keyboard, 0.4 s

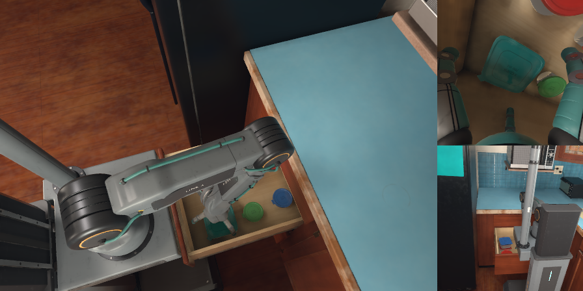R -23 1127 231, 0 100 0, 97 0 23, 142, tips 0 -93 140, 81 47 140, -80 47 140. Camera 1242, -1 90 43, 100 2 0

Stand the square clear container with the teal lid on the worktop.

> d5 f21 s2 q1
